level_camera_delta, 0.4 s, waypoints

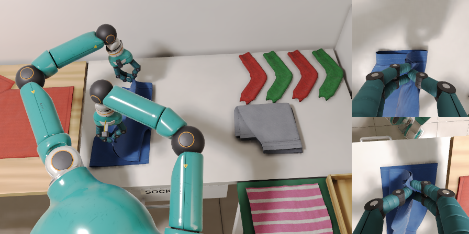R -240 1230 835, 0 100 -1, -100 0 -4, 0, tips 0 -5 142, 12 7 144, -12 8 145. L -199 1280 1150, 28 96 2, 96 -28 4, 0, tips 0 4 142, 12 -7 144, -12 -8 145. Base. Camera 1377, -2 80 60, 100 2 0

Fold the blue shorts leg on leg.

R474529498500500500501t500515492i500488494m500485493 L485516499500500495500t500486492i500512494m500513494 B500500500
